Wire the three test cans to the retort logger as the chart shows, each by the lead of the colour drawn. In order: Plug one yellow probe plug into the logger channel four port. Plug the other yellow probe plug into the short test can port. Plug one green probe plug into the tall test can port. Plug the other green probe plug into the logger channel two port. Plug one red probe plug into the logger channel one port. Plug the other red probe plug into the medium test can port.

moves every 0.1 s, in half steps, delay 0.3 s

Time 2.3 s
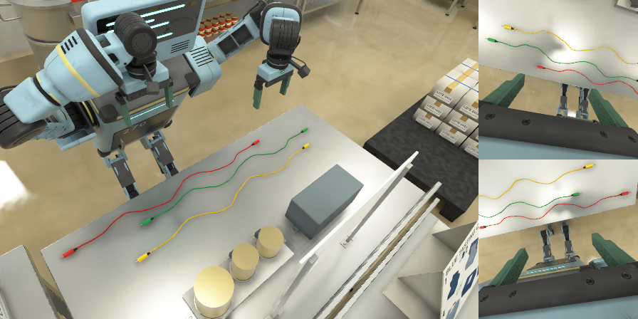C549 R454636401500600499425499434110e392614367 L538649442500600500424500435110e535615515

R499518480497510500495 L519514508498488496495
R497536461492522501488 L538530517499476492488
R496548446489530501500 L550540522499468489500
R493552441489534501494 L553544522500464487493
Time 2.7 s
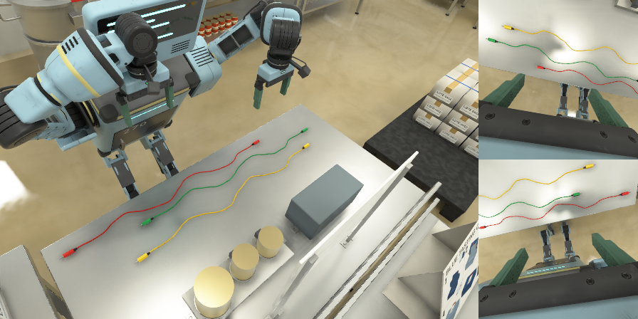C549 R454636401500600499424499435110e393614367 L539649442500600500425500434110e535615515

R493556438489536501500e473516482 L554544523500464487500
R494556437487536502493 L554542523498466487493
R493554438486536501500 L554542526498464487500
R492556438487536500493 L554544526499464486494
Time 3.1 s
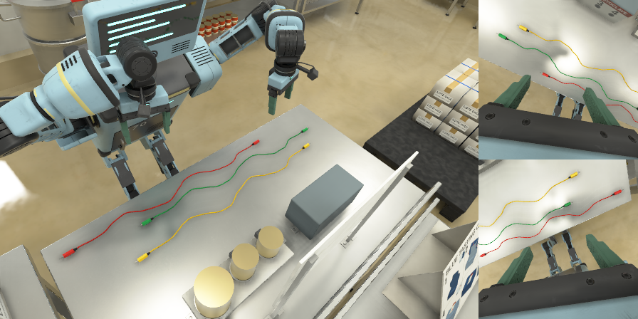C549 R453647389498600491411495454092e388618363 L549658447508600501444506418091e537618521

R493554438489536501500 L553544524500464487500e511522515
R491554437487536502493 L553542524499466489493
R493554438486534501500e488516490 L554544526498466487500
R493554438487534500493e491514489 L554542526499464486493
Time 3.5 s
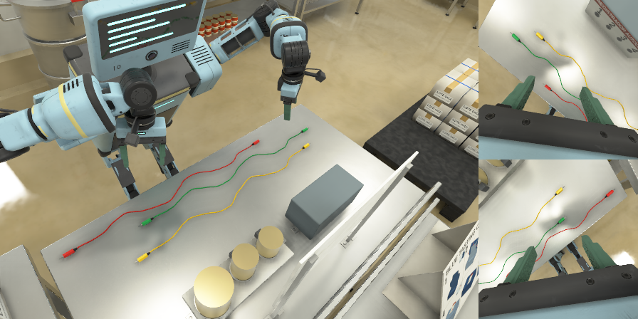C549 R452659375494598483402491480078e384622359 L561668452518598504468509406078e539622525

R491556440489536501500 L553544524499464486500
R491558440487536502493 L551544523499466486493
R493560444487536502500 L550548525499466489500
R493560447487536500493 L547548525499464489494
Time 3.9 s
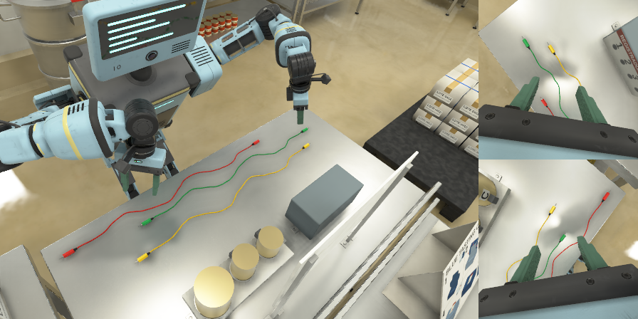C549 R450670362488596476401490507064e382626356 L572677458525596509495510401064e541626528

R492564451487534500500 L546552524499464486500
R492568454486534501493e511520491 L543554521499464486493
R493570459487536502500e516518493 L538556517499466486500
R495572466487536502494 L534560516499466486493
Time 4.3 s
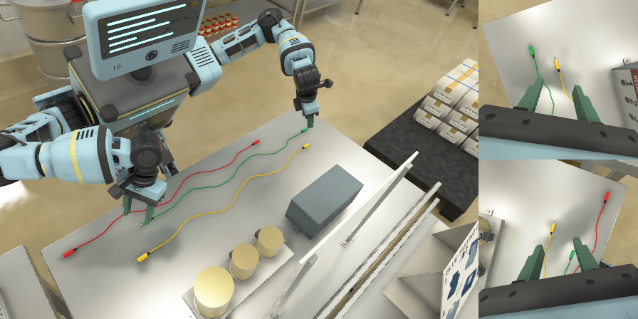C549 R449684350481594472407491535050e382631353 L583688463530594516522509403051e543629528

R495576478486536501500 L527564515498464487500
R496576486487534500495 L519564511499466489495
R495568493489530501500 L510560506499470489500
R497556497492524501500 L502552501498474490500
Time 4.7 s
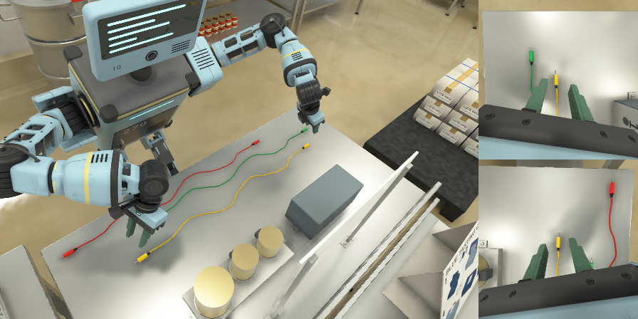C549 R447699341471591469420495559037e386637351 L590700467534591524548505412037e545632525

R499532502494514500500 L499530502500484494500
L499510502
hold
hold
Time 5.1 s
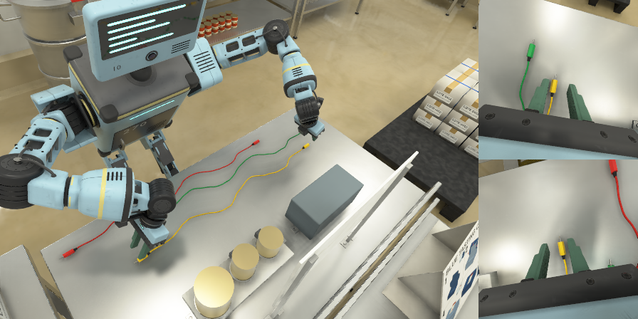C549 R447713340465588469433500575032e391643349 L592713469535588531566500425032e548636520

E500502
E500519
E500546
E500573
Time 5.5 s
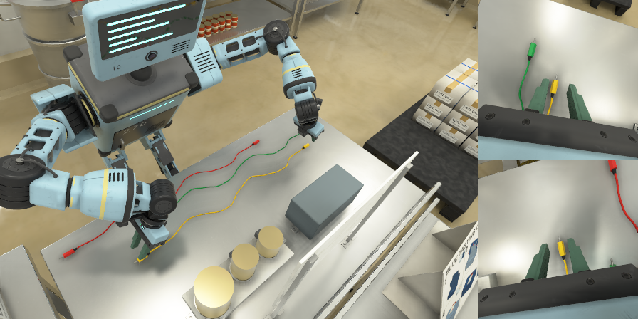C549 R447713340465588469434500575032e391644349 L592713469535588531566500425032e548636519

E500583
E500571
hold
hold
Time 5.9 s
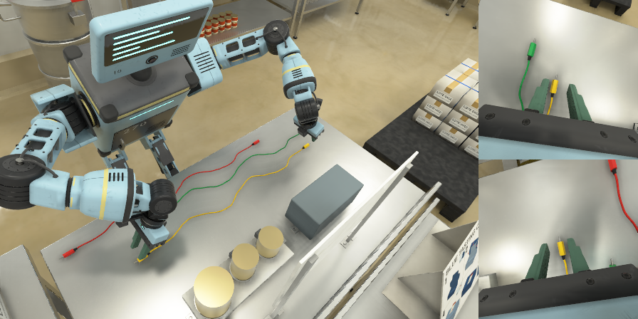C549 R447713340465588469434500575032e391644349 L592713469535588531566500425032e548636519

hold
hold
hold
hold
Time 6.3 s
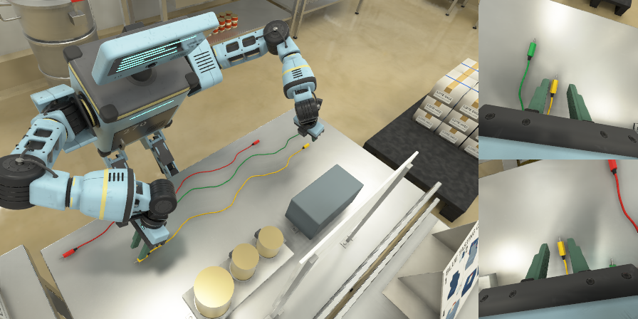C549 R447713340465588469434500575032e391644349 L592713469535588531566500425032e548636519

hold
R503518503 L499520502
R505536507 L497540503e509520502
R503542505 L497548503500502500500
R502538504501500498500 L499544502
R500532503 L499538502
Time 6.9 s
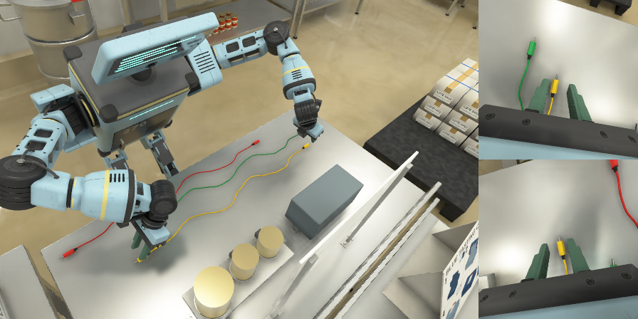C549 R447715341465588469434500575032e392644349 L592716469535588531566500425032e548636519

R500526500 L499532502
R501520498 L500522500
R500514500e504500501 L502514501
L500508500
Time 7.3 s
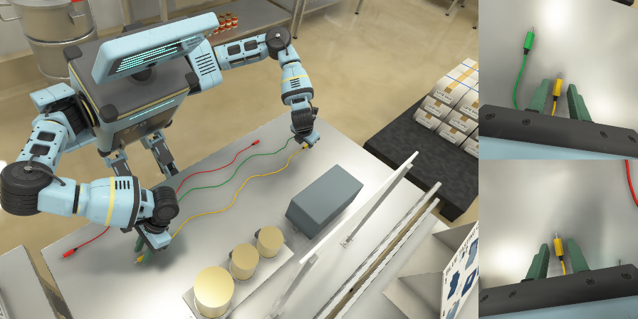C549 R447723342465589469434500575032e394648348 L591725469535588531566500424032e550640518

R500500500
hold
R500502500500500500468 L500502500500500500468
hold
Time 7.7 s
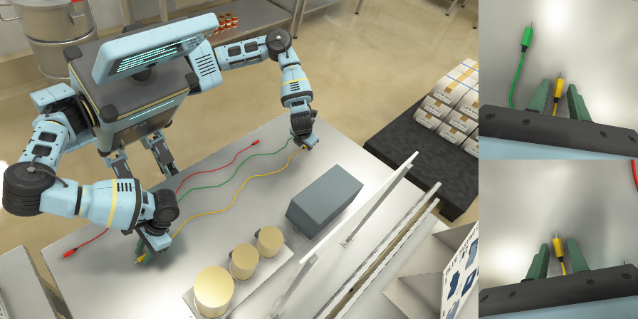C549 R447725341465589469434500575032e395649348 L591727470536588531565500424032e551642517

R500500500
hold
hold
hold
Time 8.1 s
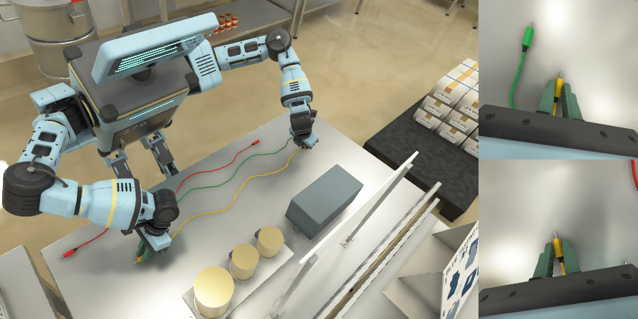C549 R447726341465589469434500575013e394649348 L591727470536588531565500424013e551642517

hold
R507476501500492500500 L500478494500508500500
R515452505500484500500 L495454488500516500500
R528440511500474500500 L488442477500526500500
R539444515500466500500 L482446469500534500500
R555458521500462500500 L477458456500538500500
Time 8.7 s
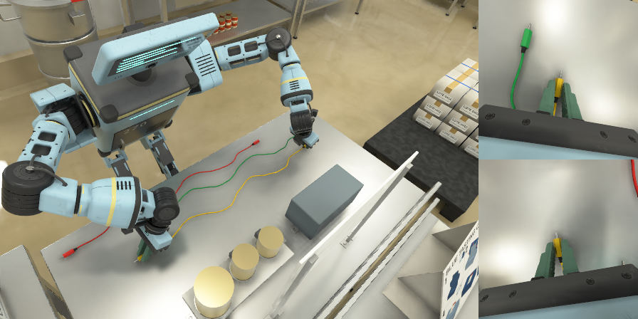C549 R449722341467589468431500572012e394648348 L591724469537588529562500422013e550641517

R566476525500462500500 L472474447500538500500
R572488527500462500500 L467486440500536500500
R572496530500462500500e548494518 L464494437500538500500
R570500532500462500500e547494519 L464498437500538500500
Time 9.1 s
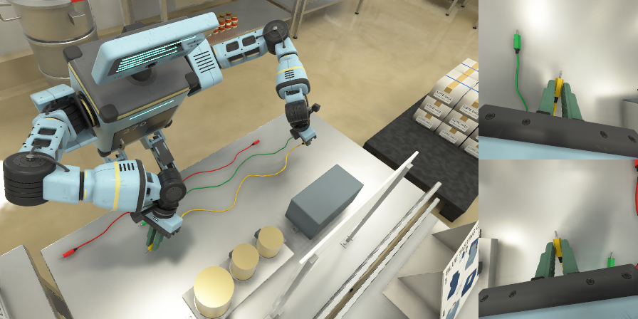C549 R458712346475589461415500553012e397642350 L587714461543588519541500409013e548636520

R573500531501462498500e545500518 L464500437500538500500
R573500531501462498500e542502518 L463502439500538500500
R572500530500462500500 L463502439500538500500
R570500532498462499500 L464502440499538502500
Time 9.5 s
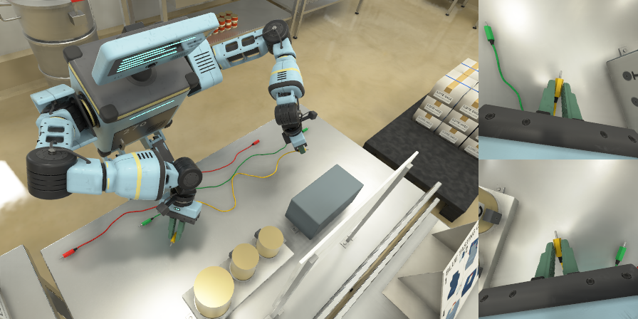C549 R473711353487588455404499527012e407641354 L580713447547588507514500401013e547634515

R573500534500460497500 L463498436499538502500
R572500533501462498500 L461500438500538500500e505514475
R570500532500462500500 L461500438500538500500e508520475
R572500533500462500500 L461502440500538500500e507518477
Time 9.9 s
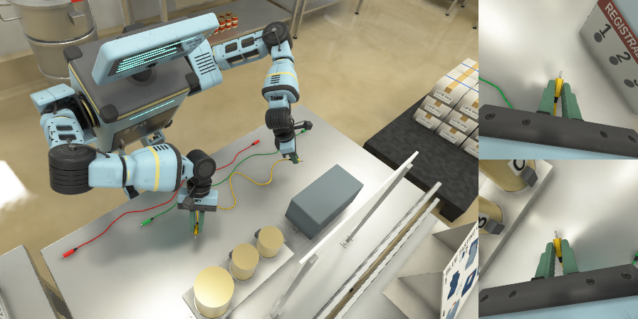C549 R489711360500589453400500498012e417642359 L572713434546588493485500401013e547632509

R573500534501462498500 L461500440500538500500e508524475
R572500533501462498500 L460502439500538500500e507522474
R572500533500460497500 L463502436499538502500e505522473
R573504529498460499500 L468504436499538502500e506528471
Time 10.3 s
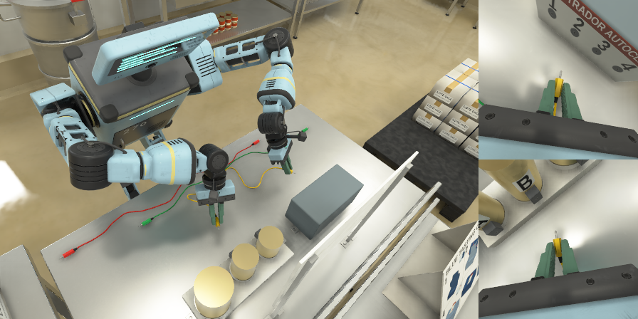C549 R504711367513589456405499470013e425644363 L564713421543588480458500409013e548635503

R572510520500464500500 L474510438500536500500e505528467
R558516503500472500500 L490516447500530500500e505530473
R539520489501480498500 L504520459500522500500e507534482
R520514489501490498500 L507514477500512500500e507526492
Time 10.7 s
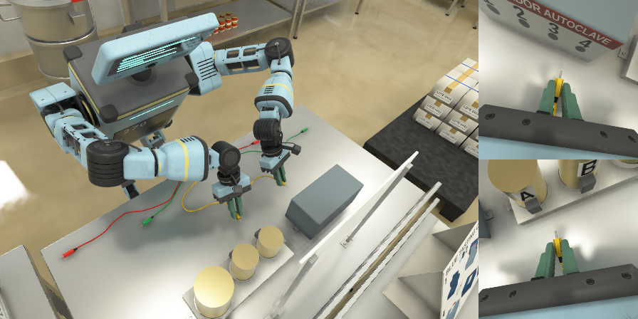C549 R520712374525589462417499444013e433647368 L557713407535588469435500424013e549641497

hold
hold
hold
hold
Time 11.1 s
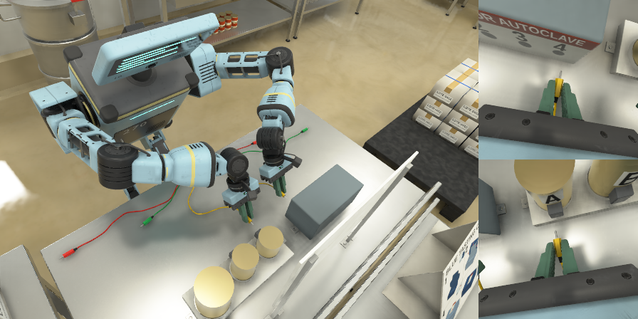C549 R528715373530589466425500434013e437652371 L557717399531589465425500434013e550647492

hold
R500500487 L514498496
R502498476 L528498492
R504500477 L529500488
R507500482498498499500 L522500487
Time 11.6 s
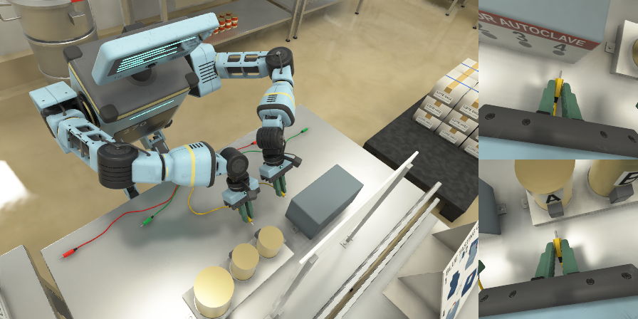C549 R527715373530589466425500434013e437652371 L557717400531588465425500434013e551647492

R509500487 L516498487
R509500487 L512498489
R510500488 L510500488
R509500489 L509500487
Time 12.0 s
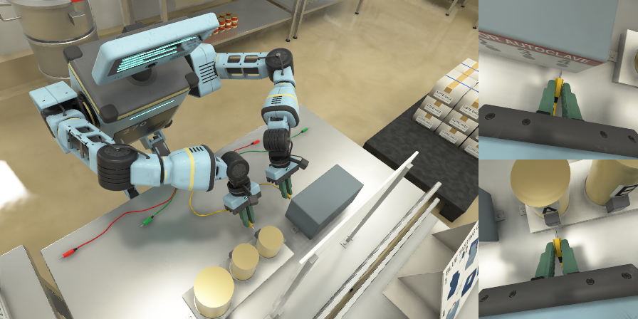C549 R528715369530589465425500434013e437653370 L562716398531589465425500434013e550648490

R507500492
L505502494497500500500
hold
hold
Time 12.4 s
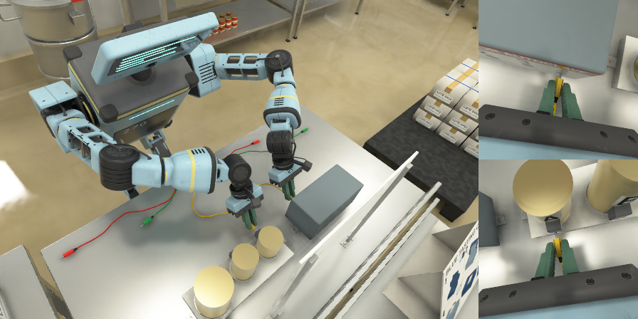C549 R530715367530589466425500433013e438654371 L564716396531589465425500434013e550648488

R506500490 L507500492
R512500484 L510500488
R515500479 L514500483
R515500479 L516500482
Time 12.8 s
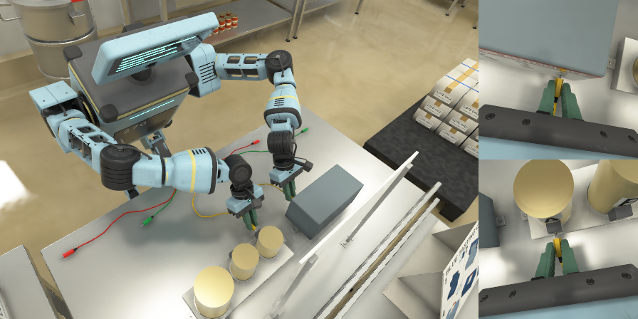C549 R531715366530589466425500434012e438655371 L565716395531588465425500434013e550648488

hold
L510500488
hold
L510500488497500497500
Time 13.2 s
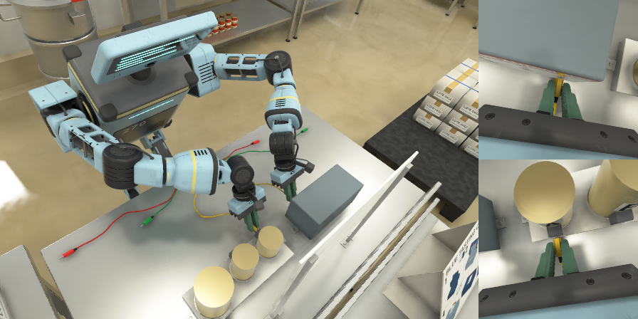C549 R532715365530589466425500434012e440656373 L566716394530589465425500434013e550649487

L509500489
R502500494 L504500495
R497500500 L499500502
R496500502 L497500503
hold
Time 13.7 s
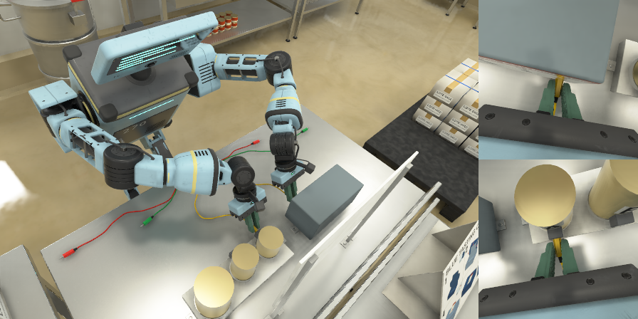C549 R532715364530589466425500434012e440656373 L566716394530589466425500434013e550649486

hold
R496500502502502501519 L497500503500500500519
hold
L499498502
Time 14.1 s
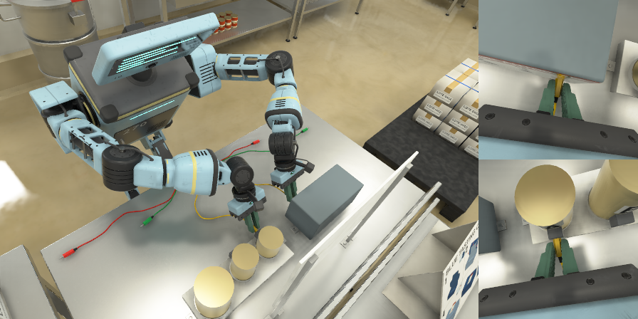C549 R532715364531588465425500433012e439655372 L566716394531588464425500434013e550648488

hold
hold
hold
hold
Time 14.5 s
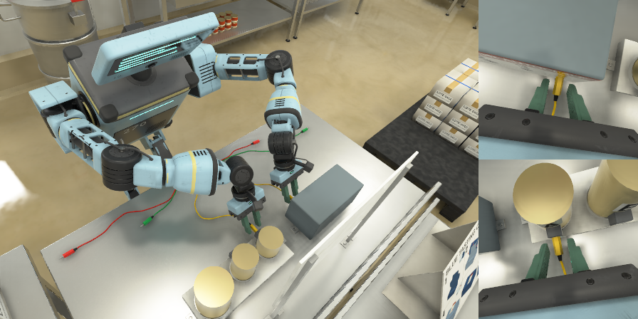C549 R532715365530589466425500434031e439655372 L565716394531588464425500434032e550648488

R493476508 L493480508
R485456514 L490458518500498500500
R469446515500510500500 L494446537500490500500
R453454515500522500500 L503450555502480501500
R443468511499532502500 L515466568502470501500e504482551
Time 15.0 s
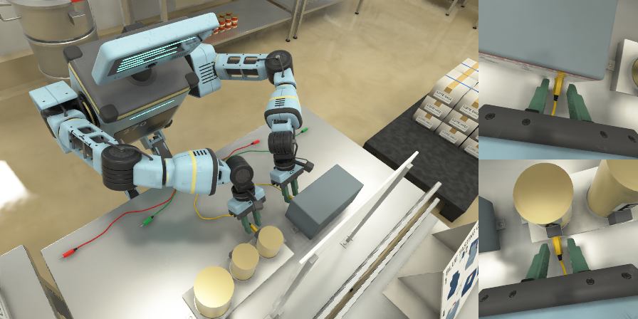C549 R531713365530589466425500434031e438654371 L565715395531588464425500434032e550647489

R437484506499536502500 L523486575500466500500e507494553
R431494504500538500500 L529498580500464500500e507500553
R431498501500538500500 L530500581500464500500e505502552
R428504501500538503500 L530502581502464501500e504504551
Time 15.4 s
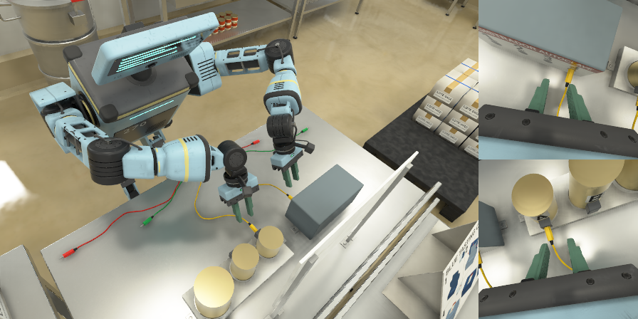C549 R522703368525589461416500445031e433646369 L565704405535588469434500424032e550642498

R429504502500538503500 L532502580502464501500e502506549
R429504502502538501500e477482490 L532504580501462498500
R429502502502538501500 L529504580501462498500
R429502502500536500500 L529502580500464500500
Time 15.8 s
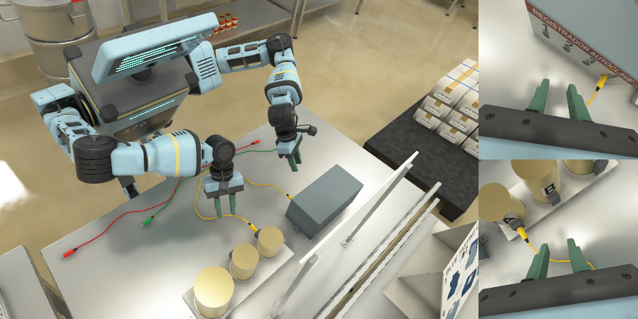C549 R507703368514588455404500471031e427641366 L571704423542588479457499410032e551642510

R429504502499536502500 L529502580502464501500
R431502504500538503500 L529502580502464501500
R431502504502538501500 L529502580500464500500
R431502504500536500500 L529502580500464500500
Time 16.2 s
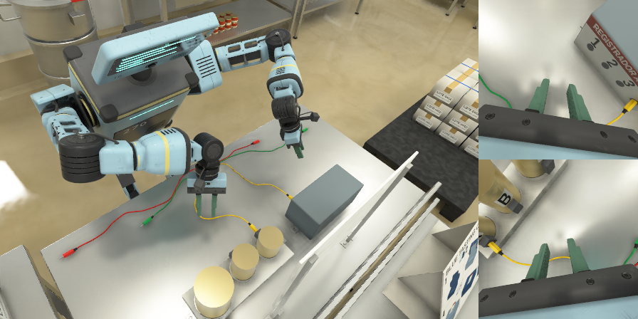C549 R492703369501589454400500498031e421638363 L577705440546588492483499401032e551644521

R431502504500536500500 L527502579500464500500e495524546
R431504504500538503500 L527502579501464498500e495528543
R432506505500538503500 L527506579501464498500
R431510507502536501500e468494488 L527508579500464500500
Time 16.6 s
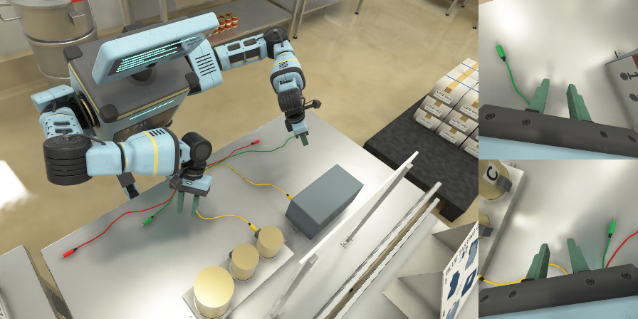C549 R477704369489589455403500525031e415636360 L583705458546588504510499400032e550647531

R432514505500538500500 L527512579500464500500
R434520506500538500500 L524520576502464501500
R437526506500536503500 L522528572502466501500
R444526504500534503500 L519528561500470500500
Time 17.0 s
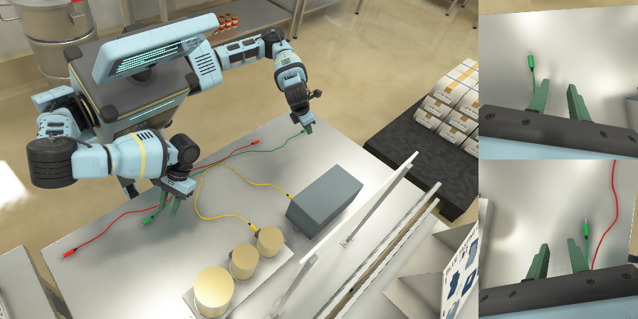C549 R462705370476589460414500551031e408635357 L589706475544588516536499407032e548653541

R454524505500530500500 L515526547501476498500
R473514503500516500500 L509514526501486498500
R490506502
hold
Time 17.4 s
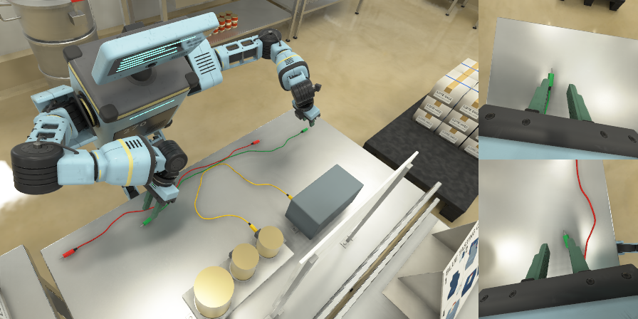C549 R448710371466588468431500572031e401637354 L593712490538589527558500419032e546658547

L500502500
R501502498 L500504500
R502518501500488500500 L497520500
R503536505500476500500 L496536499
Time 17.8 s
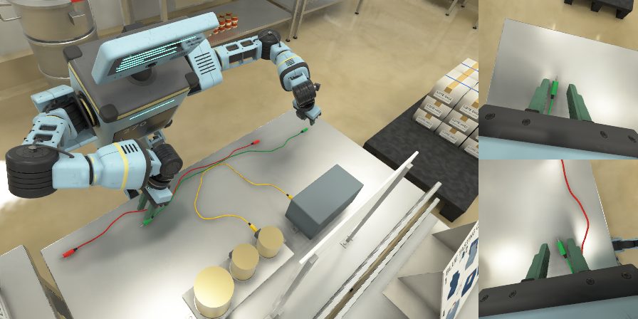C549 R444712371464588470436500577031e399638353 L595713494537588530563500423032e546659548

R503544505500472500500e513514498 L497544500
R503542503500476500500e510512498 L500542500500502500500
R503536503501484498500 L500536500
R502530501 L498528499
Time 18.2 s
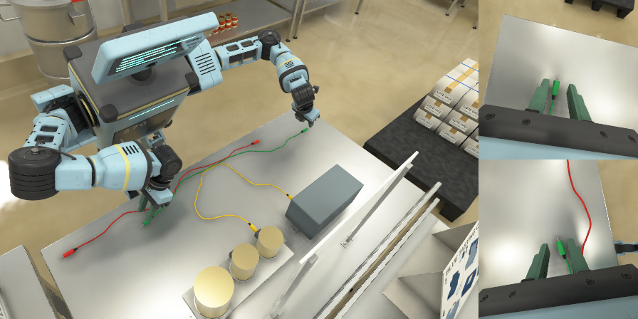C549 R445716372466588467430500571031e401640352 L594718494537588530563500422032e546660548

R500520500500500500500 L498520499
R500514500 L500516500
R500508500
hold
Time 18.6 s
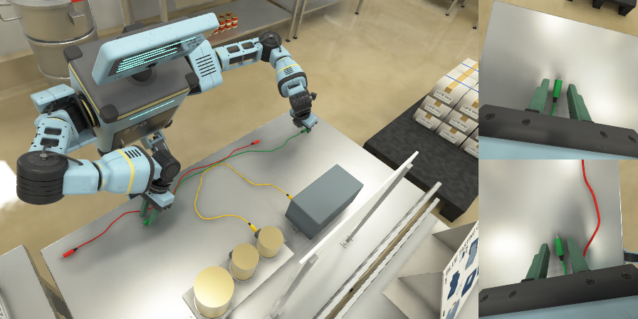C549 R445724372471589464422500562031e403643352 L594725494537588530563500422032e547661547

hold
R500500500500500500468 L500504500500500500468
hold
hold
